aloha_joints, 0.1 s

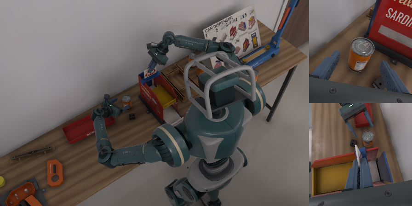R joints 83 26 -76 74 -72 71 -46, 554 -15 268, 0 63 -78, 100 0 0, 2. L joints 46 42 -56 68 -58 51 -80, 575 179 87, 30 -82 -49, -94 -34 0, 81. Torso joints 461. Base. Camera -443 569 1582, 50 -30 -82, -56 -83 -4
[0.801, 0.740, -0.986, 1.180, -1.017, 0.892, -1.395, 0.73, 1.448, 0.451, -1.319, 1.287, -1.256, 1.239, -0.806, 0.02, 0.461, 0.000, 0.000, 0.000]

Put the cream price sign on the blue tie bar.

[0.795, 0.649, -0.997, 1.092, -1.034, 0.867, -1.435, 0.73, 1.448, 0.448, -1.323, 1.284, -1.259, 1.241, -0.805, 0.00, 0.461, 0.000, 0.000, 0.000]
